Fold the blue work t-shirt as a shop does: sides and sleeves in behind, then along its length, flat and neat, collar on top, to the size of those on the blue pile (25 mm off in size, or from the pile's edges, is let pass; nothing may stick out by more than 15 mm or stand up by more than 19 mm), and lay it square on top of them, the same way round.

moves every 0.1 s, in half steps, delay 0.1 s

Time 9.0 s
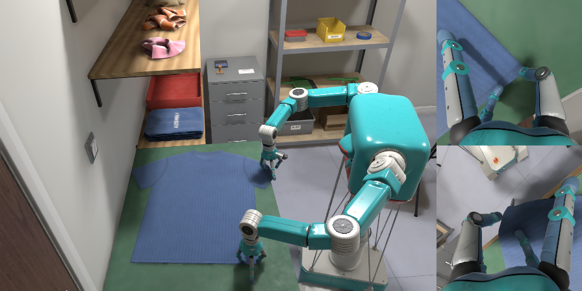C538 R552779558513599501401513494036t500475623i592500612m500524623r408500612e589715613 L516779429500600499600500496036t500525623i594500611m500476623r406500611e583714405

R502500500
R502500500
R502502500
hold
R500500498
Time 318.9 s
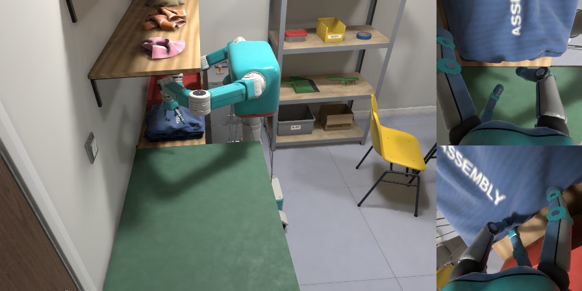C538 R425762696503590456495544590000t500494625i576500621m500506628r425500622e462732777 L424739622499599517567488574034t500524623i595500609m500476623r404500608e469682556

Ri498500501
hold
R502498500
R502502500502500500500
R502508500504500500500
R502508500504500500500
R502508500504500500500
hold
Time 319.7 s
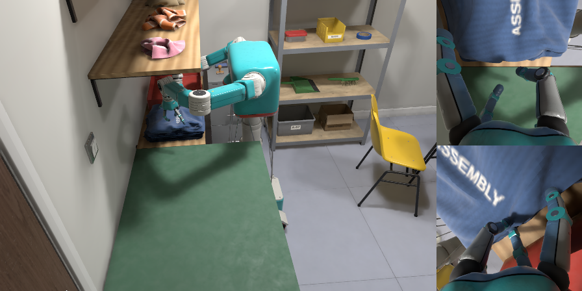C538 R425764696503591458495542591000t500494625i576500622m500506628r425500622e461732776 L424739622499599517567488574034t500524623i595500609m500476623r404500608e469682556

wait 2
Rm500455462
Rt500521484i505500497m500466475r494500497
Rt500502494i512500494m500489490r486500492
Rt500487499i516500491m500513497r484500490
Rt500487498i515500490m500516495r486500491
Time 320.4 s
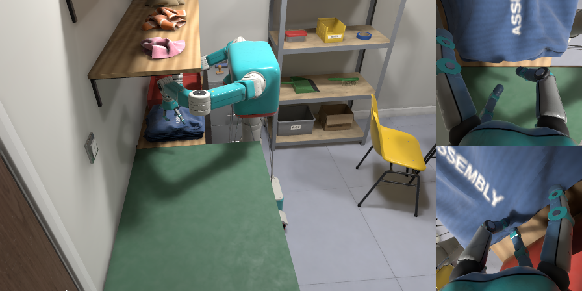C538 R425764696503591459495541591001t500492623i584500618m500506627r417500618e461732776 L424739622499599517567488574034t500524623i595500609m500476623r404500608e469682556

Rt500487500m500518496r490500493
Rt500494500m500510499
Rt500499500i503500497m500503500r497500498
Rm500499501
Rt500502500i502500498
Ri502500498r499500499
hold
